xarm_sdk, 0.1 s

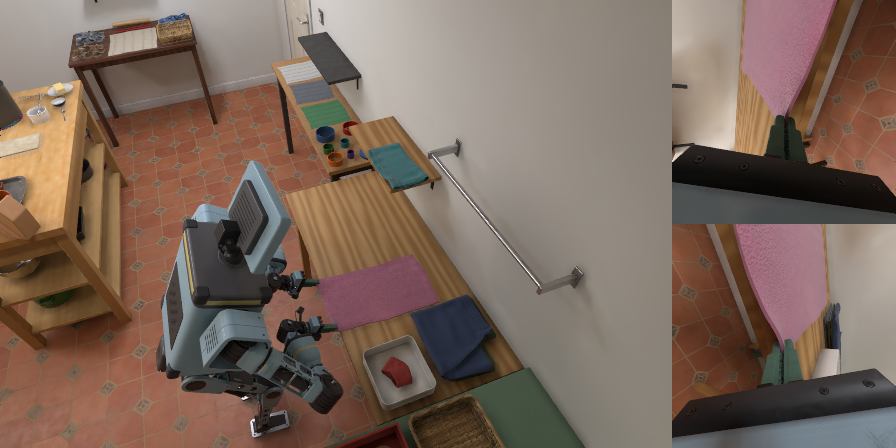R 409 -119 777, 89 1 -45, 45 0 89, 3. L 408 119 778, 89 1 -45, -45 1 -89, 3. Base. Camera 190 -980 2349, 20 65 -73, 94 -33 -4
right.set_servo_cartesian([409.5, -118.6, 776.9, 116.8, -0.3, 90.4])
right.set_gripper_position(21)
left.set_servo_cartesian([408.1, 118.9, 778.2, -116.5, 0.5, -89.8])
left.set_gripper_position(21)
base.move(0.0, 0.0, 0.0)

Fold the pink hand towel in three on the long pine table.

right.set_servo_cartesian([408.8, -118.6, 797.8, 121.1, -0.2, 90.4])
right.set_gripper_position(11)
left.set_servo_cartesian([409.0, 118.6, 797.9, -120.6, 0.3, -89.4])
left.set_gripper_position(0)
base.move(0.1, 0.0, 0.0)
